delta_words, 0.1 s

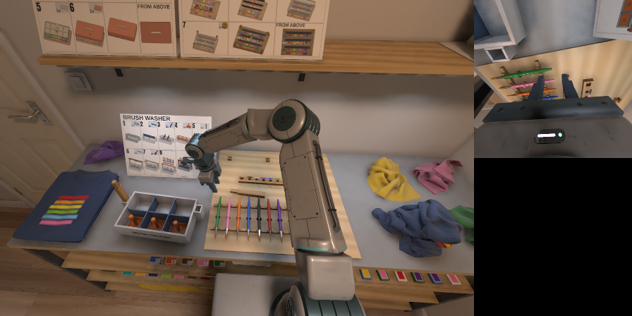R -89 701 517, 20 98 -3, 15 -1 99, 35. Base. Camera 801, 0 72 70, 100 0 0

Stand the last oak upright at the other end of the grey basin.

R right 39 down 8 away 7 tipnear 1 tipright 11 B500500500
